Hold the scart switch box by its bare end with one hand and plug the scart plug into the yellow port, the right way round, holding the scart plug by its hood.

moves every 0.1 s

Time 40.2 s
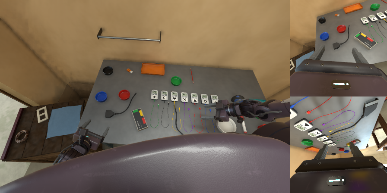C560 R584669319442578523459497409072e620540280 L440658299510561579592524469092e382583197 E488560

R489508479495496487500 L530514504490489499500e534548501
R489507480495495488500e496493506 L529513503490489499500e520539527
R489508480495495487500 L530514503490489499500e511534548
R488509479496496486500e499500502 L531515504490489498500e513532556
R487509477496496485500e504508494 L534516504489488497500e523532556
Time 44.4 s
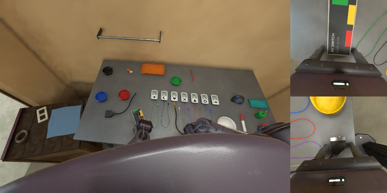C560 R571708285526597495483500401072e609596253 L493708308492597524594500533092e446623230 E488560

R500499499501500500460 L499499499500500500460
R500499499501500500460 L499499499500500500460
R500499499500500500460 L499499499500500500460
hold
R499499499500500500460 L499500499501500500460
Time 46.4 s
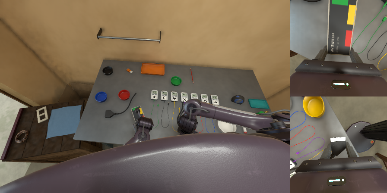C560 R556685286521597485443500418046e608592273 L493697308492597524594500534070e442623230 E488560

R475499514500519500500e483498536 L496487498
R474498515500518500500e483500529 L495486497500498500500
R474498515500518500500e483501523 L493487496500497500500
R474499514500519500500e483500521 L491488496500497500500
R474499514500519500500e483499521 L490490495501497500500
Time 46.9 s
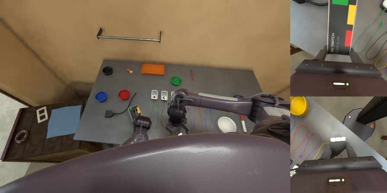C560 R543684294515597478418500443046e599592289 L490690307491597524592499538070e437623230 E488560

R474499515501518500500e483497521 L490492495501496500500
R474499515501518500500e483495521 L489494495500496500500
R474499515500518500500e483494520 L489495495500496501500
R474499515500518500500e483493520 L488496494500496501500
R474499515500518500500e483492519 L489497495501496500500
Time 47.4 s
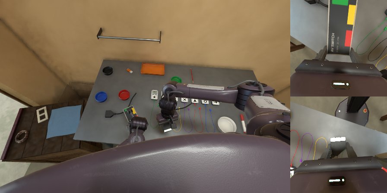C560 R529684303507597475403500475046e590589300 L484688304489597523589500545070e432623230 E488560

R474499516501519501500e483492518 L489497495501496500500
R474498515501519500500e483494515 L490497495500497500500
R475498515500518500500e483499510 L491497495500497500500
R474499515500518500500 L491497496500497500500
R474499516501518500500 L492497496501497501500
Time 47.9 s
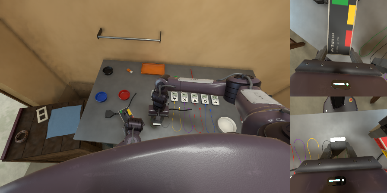C560 R517684311498597474400500507046e581588306 L480687303488597522587500550070e429623228 E488560

R474499516501518500500 L492497496501497501500
R475499516500518500500 L492498497500498500500
R475499515500518500500 L493498497500498500500
R474499515501519500500 L494498496501498500500
R474499516501519500500 L494497497501498500500
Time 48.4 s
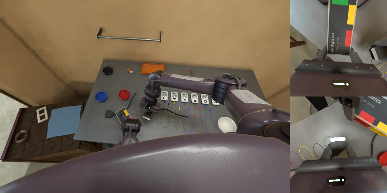C560 R501684322489597477410500544046e572590308 L476686301486597522584500554070e426622226 E488560

R475499516500518500500 L495498497500498500500
R475499516500518501500 L495498497500498500500
R475499516501518500500 L496498497
R476499516501518500500 L497498498501499501500
R476499516500518500500 L497499498501498501500
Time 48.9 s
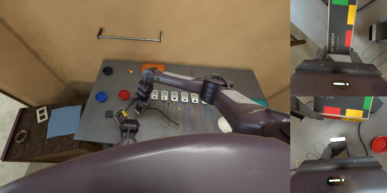C560 R488684331481597482431500572046e563593309 L474685300485597522582500557070e425622226 E488560

R476499512500516500500
R474498502501511500500 L499498499500500500500
R476499494501506500500 L500498499
R481499490500503500500
R488499490
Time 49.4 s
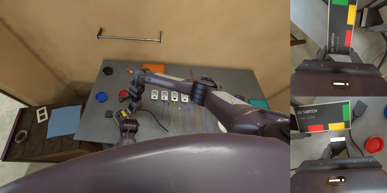C560 R476684331479597486443500582046e554594309 L473685300485597521582500557070e424621226 E488560

R494499494
hold
hold
L500499499
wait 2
R501499499
hold
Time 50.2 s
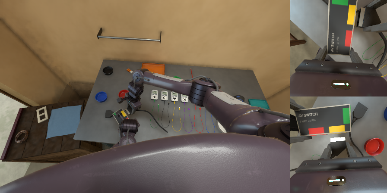C560 R475684330479597485443500582046e553595308 L473685300485597521582500557070e424621226 E488560

hold
hold
R499499497
R496500495
R496500495
R497499496
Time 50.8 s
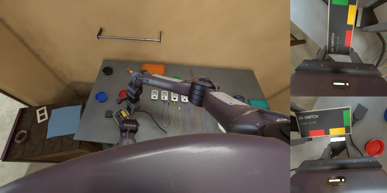C560 R474684329479597486443500582046e552595308 L473685300485597521582500557070e424621226 E488560

R498499497
R498499497
hold
R499499498 L501499499
R498499498
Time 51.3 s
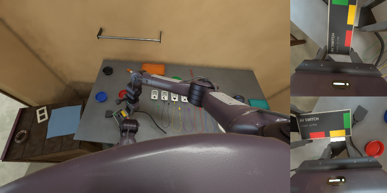C560 R472684328479597485443500582046e551595308 L473685300485597521582500557070e424621226 E488560

R498499497 L501499500501501500500
hold
L501498500
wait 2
R499499497499500501500 L502499501501502500500
R498499495 L503499502501503500500
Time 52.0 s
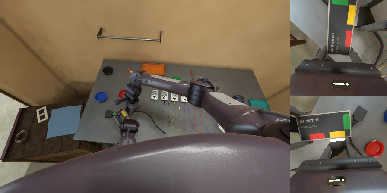C560 R472684328478597486443499582046e551595308 L473686300485597522582500557070e424621226 E488560

R496499494 L503498502501505499500
R495498493 L504498503501505499500
R495498492498502501500 L505497503501505499500
R495498492498504502500
R494498492
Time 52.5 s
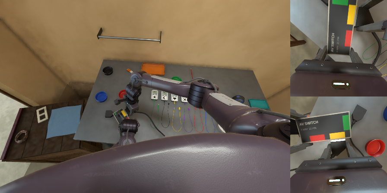C560 R472685328478597487447500585046e552596307 L473686300486597521583500556070e425622225 E488560

L505498502501506500500
R493498493499494502500
R492498493498489502500 L506497503
R492497493498491502500
R493497492498497502500 L506497504502507498500
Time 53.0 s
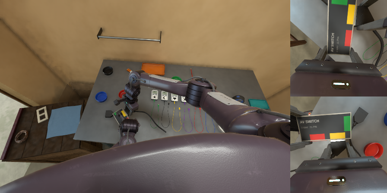C560 R471685328479597485441499580046e549595308 L473686300485597521583500556070e425621226 E488560

R494498490498503502500
R494497489498507502500
R493497489498505502500 L507496503501507499500
hold
R492498493498494502500 L506497504502507499500
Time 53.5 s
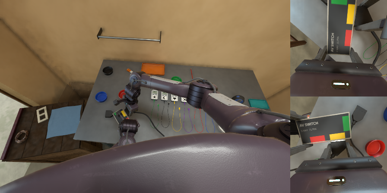C560 R471685328479597487447500585046e550596307 L473686300486597521584500555070e424622225 E488560

R492498493498490502500 L506497505502507499500
R493498493498492502500
hold
R495497490498503502500
R496497490498508502500
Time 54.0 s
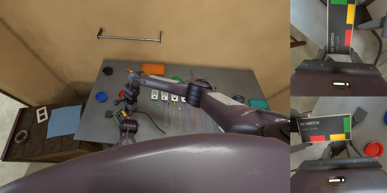C560 R471685327479597487444500583046e549595308 L473686300486597522584500554070e425622225 E488560

L506497503501507499500
L506497503
R492498492498495502500
R492498493498491502500
R493498494498492502500
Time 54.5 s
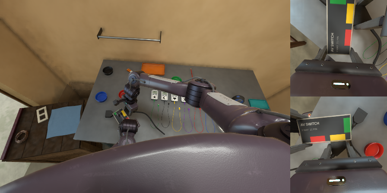C560 R470685328479597485442500581046e549595308 L474686300487597522584500554070e425622225 E488560

hold
R497498492499500502500
R497497491499504502500
hold
R495498492
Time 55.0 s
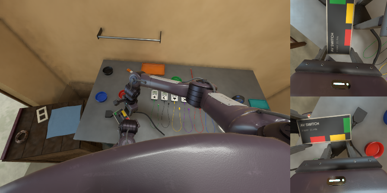C560 R470684327479597486444499583046e550596308 L474686300487597522585500552070e424621224 E488560

R494498493498499502500
R494498493498498502500
hold
R495498492498498501500
hold
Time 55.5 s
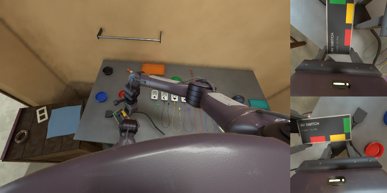C560 R470685327479597486443500582046e550596307 L474686300487597522585500553070e425622224 E488560

hold
hold
R496498494499499502500 L504497503502504500500
R497498495499500501500 L503497501501503500500
R499498496 L502497501501502500500
L500498500501501500500
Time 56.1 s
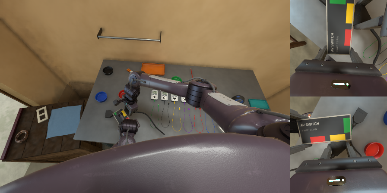C560 R470684327479597486443499582046e550596308 L474685300487597522585500553070e424621225 E488560

R500499497 L499498499501500500500
R501499498500500500500 L499498499501499500500
R502499499 L499499499501498500500
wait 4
R502500499500500500518
hold
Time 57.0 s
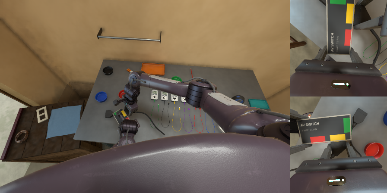C560 R470684327479597486443500582046e550596308 L474685300486597522585500553070e424621225 E488560

hold
hold
hold
hold
R501493500 L499503498e508502496
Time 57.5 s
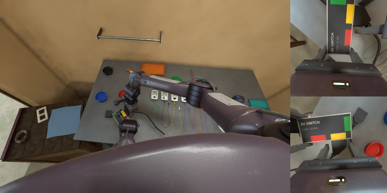C560 R471684327479597486443500582064e550596308 L473685300486597522584500555070e424621225 E488560

R502483500 L498510497500502501500e512502489
R507473498 L498514494500506501500e509501484
R513468494e518490508 L495514491500510500500e503499479
R520472487e526487508 L494517491500509500500e504499480
R528481477e535486506 L496525494500506501500e512500486
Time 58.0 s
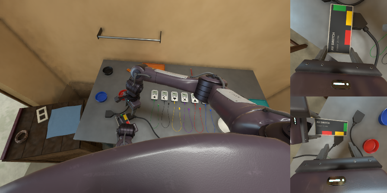C560 R476671325478597486443499582064e559591311 L471693297488597522590501544070e428621215 E488560

R532490472e536488501 L499529497e516501492
R530493475 L501526498501501500500e513501496
R524494479 L501521498
R517495484 L500516498
R511497490 L499509499
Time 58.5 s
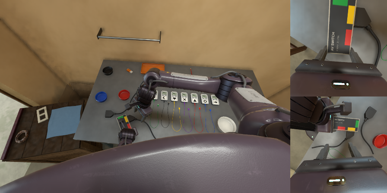C560 R490667313478597486443499582064e575588309 L470707297488596524591501542070e433622214 E488560

R505499495 L499504499
hold
hold
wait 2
R499499499
R498500499
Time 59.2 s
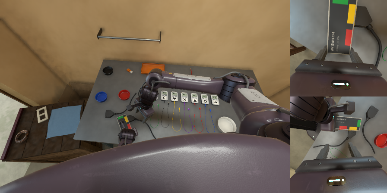C560 R491667312478597486443500582064e577588308 L470708297488596524591501542070e434622213 E488560

hold
hold
R500499499
hold
L500499499501500500500
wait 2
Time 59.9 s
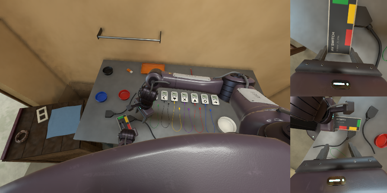C560 R491667312479597486443500582064e577588308 L470708296489596524591500542070e434622213 E488560

hold
L500499500500500500522
hold
hold
hold
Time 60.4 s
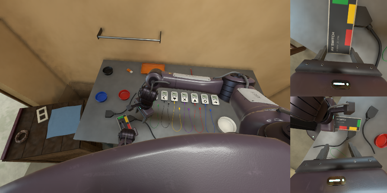C560 R491667312479597486443500582064e577588308 L470707297489596524591500542079e434622213 E488560

hold
hold
L500496498499500500500
L500488497
L500478497
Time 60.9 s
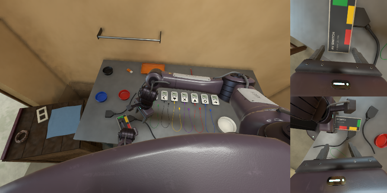C560 R491667312479597486443500582064e577588308 L470704296489597523591501542092e433622213 E488560

L500470494
L499466489e473495504
L495467482e467493502
L492470478499499500500
L492475477
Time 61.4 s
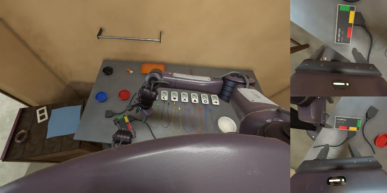C560 R491667312479597486443500582064e577588308 L469687288489597522591501542092e418619214 E488560

L493479481
L495483485
L497488489
L498494494
hold
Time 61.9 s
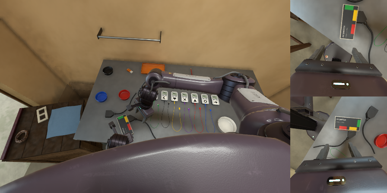C560 R491667312479597486443500582064e577588308 L466680283489597522591501542092e408615217 E488560

hold
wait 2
L501500499
L502500499
hold
hold
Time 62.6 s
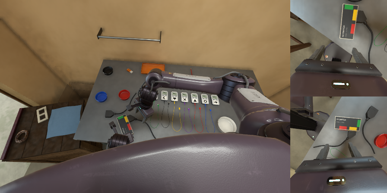C560 R491667312479597486443500582064e577588308 L467680283489597522591501542092e408615217 E488560

hold
hold
hold
hold
hold
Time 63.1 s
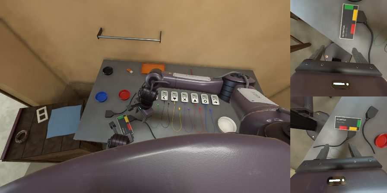C560 R491667312479597486443500582064e577588308 L467680283489597522591501542092e408615217 E488560

hold
hold
hold
hold
hold
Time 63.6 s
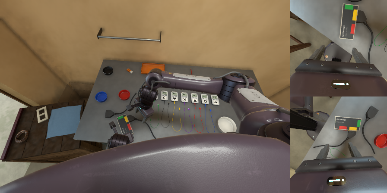C560 R491667312479597486443500582064e577588308 L467680283489597522591501542092e408615217 E488560

done
